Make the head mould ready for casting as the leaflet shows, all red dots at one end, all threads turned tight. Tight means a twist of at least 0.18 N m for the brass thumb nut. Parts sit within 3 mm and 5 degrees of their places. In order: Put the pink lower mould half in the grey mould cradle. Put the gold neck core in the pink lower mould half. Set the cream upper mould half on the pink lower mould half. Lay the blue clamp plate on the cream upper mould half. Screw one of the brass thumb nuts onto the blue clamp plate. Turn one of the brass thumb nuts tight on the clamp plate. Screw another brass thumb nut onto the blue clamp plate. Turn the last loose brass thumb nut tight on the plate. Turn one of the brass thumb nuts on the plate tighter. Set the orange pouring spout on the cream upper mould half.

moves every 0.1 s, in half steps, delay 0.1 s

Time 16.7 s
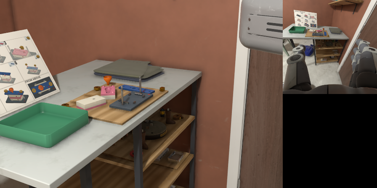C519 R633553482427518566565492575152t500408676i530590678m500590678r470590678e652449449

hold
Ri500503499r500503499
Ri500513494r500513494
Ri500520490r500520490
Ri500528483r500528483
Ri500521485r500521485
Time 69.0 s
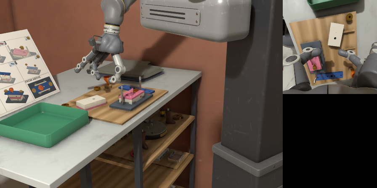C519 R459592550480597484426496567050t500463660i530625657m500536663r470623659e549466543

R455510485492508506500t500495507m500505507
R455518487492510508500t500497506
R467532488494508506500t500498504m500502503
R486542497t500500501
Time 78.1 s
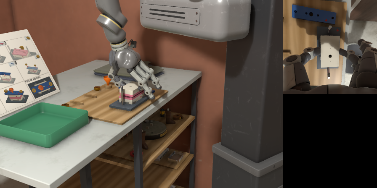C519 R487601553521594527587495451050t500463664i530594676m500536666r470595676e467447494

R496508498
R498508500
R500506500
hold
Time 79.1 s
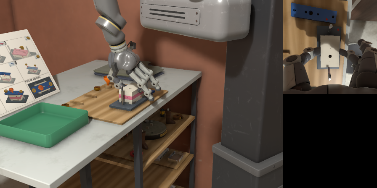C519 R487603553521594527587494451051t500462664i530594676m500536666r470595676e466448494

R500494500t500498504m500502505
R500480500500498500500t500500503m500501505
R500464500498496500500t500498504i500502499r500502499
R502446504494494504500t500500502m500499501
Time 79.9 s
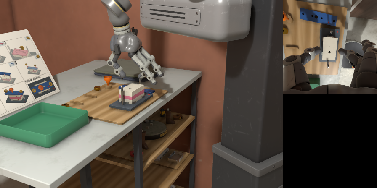C519 R487589556511598515590496456056t500459667i530611668m500538669r470610668e483432504

R504494534475490518500t500500497i500513489m500500497r500515489e591494579
R505496544479464513500t500500501i500506494m500498499r500510493e584506571
R505498556486438509500t500504500i500504497m500492498r500501500
R506500560494426504500t500502496i500507494m500498496r500501499
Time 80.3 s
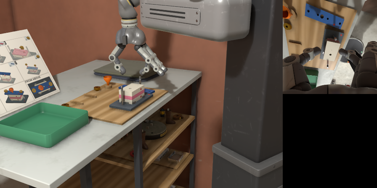C519 R488588566501600502598499482053t500460666i530619662m500536667r470624658e500433518

R503500556502422502500t500503499i500505495m500497499r500500499
R503500552506422502500t500507497i500499500m500490496r500498501
R505500552506422502500t500501496i500502498m500499495r500503497
R505500554504422500500t500501494
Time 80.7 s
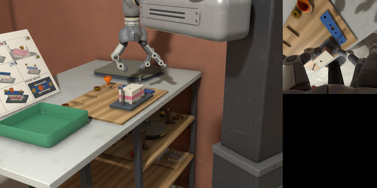C519 R489588578499600504591499541039t500466662i530622659m500528662r470618663e510436526

R505502552500426498500t500499497m500504498r500505496
R503518544496436498500r500505496
R502534536494450496500t500501500r500505496
R503554522496470496500r500503497
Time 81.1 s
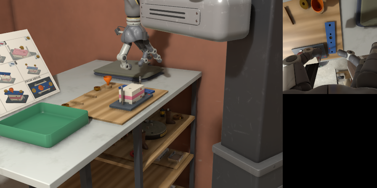C519 R490592588500600501561500579044t500465658i530625657m500532660r470623659e516445533

R500568508500488500500
R500564500500498500500
R500550500
R500534500
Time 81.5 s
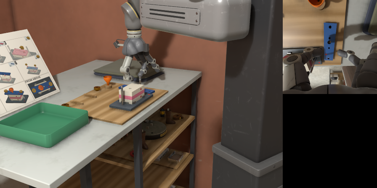C519 R490605589500600500556500583043t500466658i530625657m500532660r470625657e515457536

R500522500e506516506
R500510500e506508504
hold
hold
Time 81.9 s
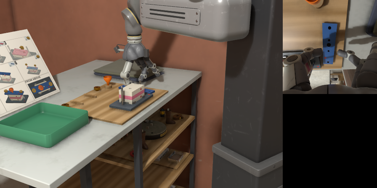C519 R490608589500600500557500582043t500466658i530625657m500532660r470625657e516459537

hold
hold
hold
R500512498
R500524498
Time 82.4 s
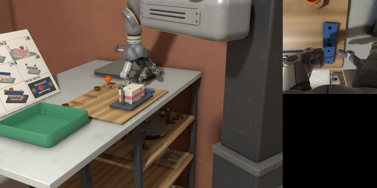C519 R490608589500600500557500582043t500466658i530625657m500532660r470625657e516460537

R500526498
R500520500
R500512500
hold
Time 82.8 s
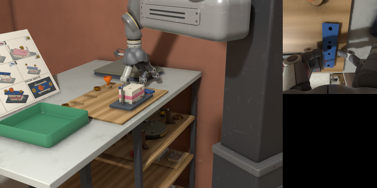C519 R489614589500600500556500583043t500466658i530625657m500532660r470625657e515464538

R500500500
Rt500505500m500496500
Rt500506500m500495500
Rm500495500
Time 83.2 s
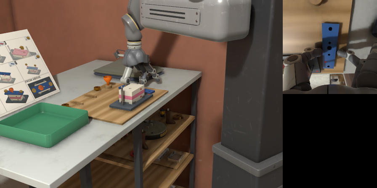C519 R489614588500600500557500583037t500469658i530625657m500530660r470625657e515464538

Rt500499500m500495500
Rm500495500
R500500500t500501499i500498502m500497499r500499501
Rt500503498i500494505m500496498r500494505
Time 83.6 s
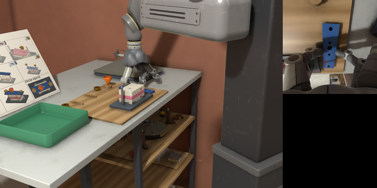C519 R489614589500600500557500582034t500469658i530625657m500526660r470625657e515464538

Rt500506498i500493506m500495498r500493506
Rt500506498i500492506m500493497r500492506
Ri500492506r500492506
Rt500507498i500492506m500491497r500492506
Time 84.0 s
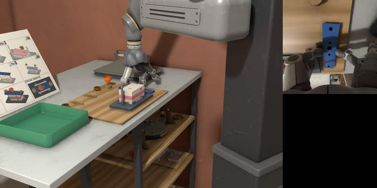C519 R489614589500600500557500582034t500469658i530616664m500526660r470616664e515464538

Rt500507497i500492505m500490496r500492505
Rt500508497i500492505r500492505
Ri500492505m500489495r500492505
Ri500492505m500488495r500492505
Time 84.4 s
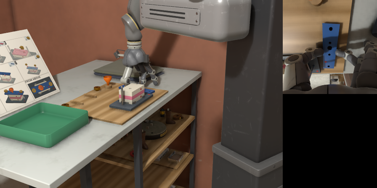C519 R489614589500600500557500582034t500470658i530606671m500526660r470606670e515464538

Rt500508496i500492504r500492504
hold
R500498500i500495502r500495502
R500492500
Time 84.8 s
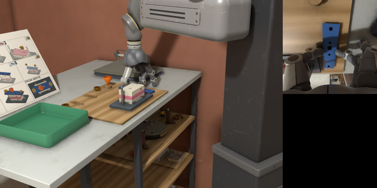C519 R489614589500600500557500582033t500470658i530598675m500526660r470598675e515463538

R500480500i500497502m500487494r500497502
R500462500500498502500
R500446500500496500500
R500434500500494500500
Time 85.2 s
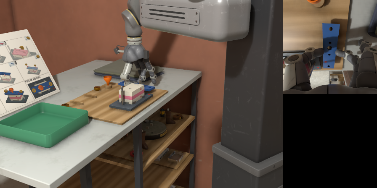C519 R490606589500600500555500583033t500470658i530595676m500526660r470595676e516457537

R498428496500490500500
R499430486500478500500
R498440474498464500500
R496460460498446498500
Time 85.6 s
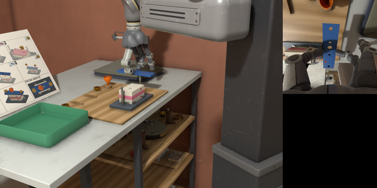C519 R489592585500600501540500591033t500470658i530595676m500526660r470595676e519444533

R495476450500434498500
R495486442500426498500
R494486440500424500500e521472491
R494488440498424500500e522474493
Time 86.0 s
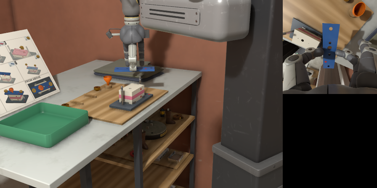C519 R488587573500600501487499599033t500470658i530595676m500526660r470595676e522436530

R496488440498424498500e515476491
R494488440500424498500
R494488440500426500500
R495488446500432500500
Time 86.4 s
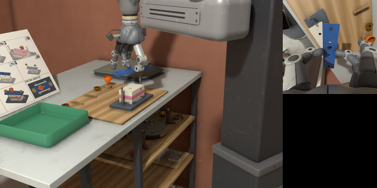C519 R487585560500600502434499575033t500470658i530595676m500526660r470595676e524430527

R497494454498442498500
R496502468498460498500
R497508480500476500500
R499512490500488500500
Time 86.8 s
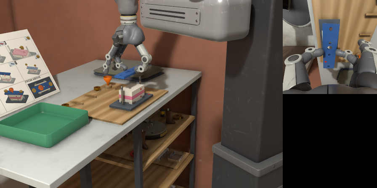C519 R486585553500600501413499549033t500470658i530595676m500526660r470595676e524428526

R502514496
R500510500
hold
hold
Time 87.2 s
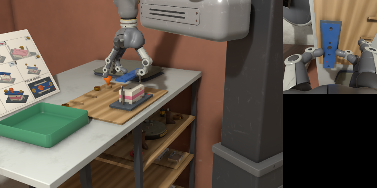C519 R486587552500600501412500547033t500470658i530595676m500526660r470595676e523430526

hold
hold
R500510500
R498518500500500502500
R498522500
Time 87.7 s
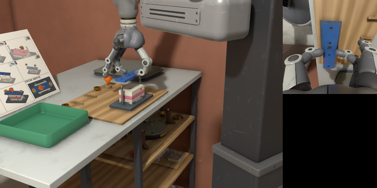C519 R486589552500600501412499548033t500470658i530595677m500526660r470595677e522431527

R500524500
R500522498
R500520500
R502520500
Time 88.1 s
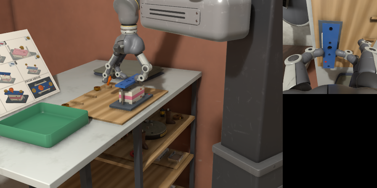C519 R486594552499600501412499548033t500470658i530595676m500526660r470595677e520435529

R500520500
R500518500
R500516500
R500510500
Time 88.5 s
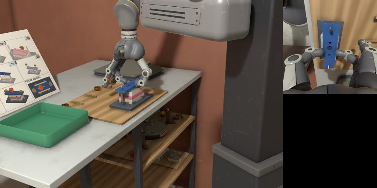C519 R486598552500600501412499548033t500470658i530595677m500526660r470595677e518439530

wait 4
Rt500504499m500493498
Rt500500499m500499500
Rt500498500m500501500
Rt500497500m500503500
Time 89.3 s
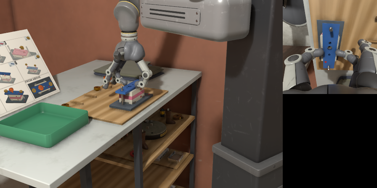C519 R486599552499600501412499548034t500469658i530595677m500526660r470595677e518439530

hold
hold
Rt500499500i500512493m500502500r500512493
Rt500501500i500517491m500501500r500517491
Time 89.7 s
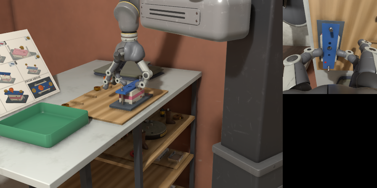C519 R486599552499600501412499548039t500467658i530595676m500529660r470595676e518439530

Rt500498500i500519489m500503500r500520487
R500498500i500515489r500516489
R500488500i500512490r500512490
R500476500t500499500i500509492r500509493
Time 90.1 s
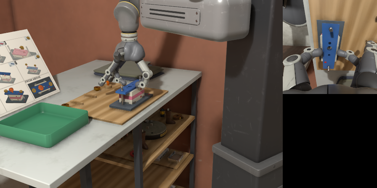C519 R486599552499600501412499548043t500466658i530616664m500532660r470618663e518438530

R502466500i500509492
R502466498i500505496
R500474500i500505496
hold
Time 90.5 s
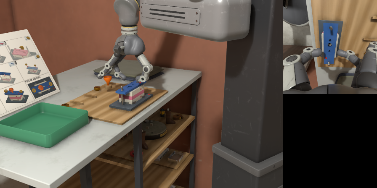C519 R486592552499600502412499548044t500465658i530622660m500532660r470625657e521433528

R500498500
hold
hold
Rt500498503m500503502
Rt500486513m500515512
